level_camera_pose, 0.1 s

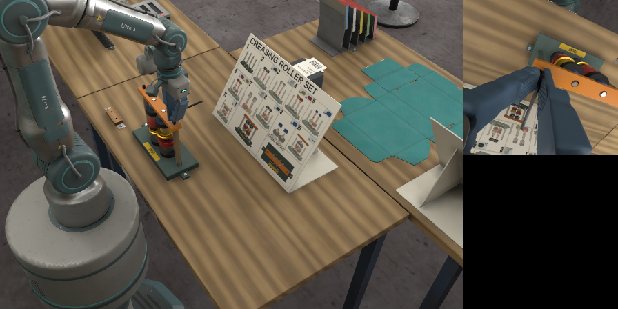R -160 901 1031, -1 100 -1, -61 0 80, 4. Base. Camera 1111, 0 71 70, 100 0 0
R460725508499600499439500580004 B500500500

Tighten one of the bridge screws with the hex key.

R460725507499600499484500599000
